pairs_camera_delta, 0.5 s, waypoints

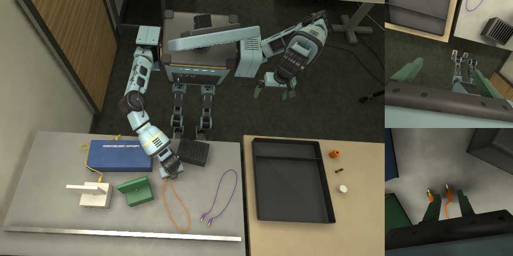R -106 247 1219, -4 43 90, 92 -32 20, 36. L 328 -137 976, -5 44 90, -100 -6 -3, 110. Base. Camera 1234, 5 -43 -90

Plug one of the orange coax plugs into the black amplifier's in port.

R: position x=+0 y=+5 z=+9 rotation rx=-0.2 ry=-0.3 rz=+0.1 | L: position x=+0 y=+0 z=+0 | base forward=+0 left=+0 turn_left=+0.0
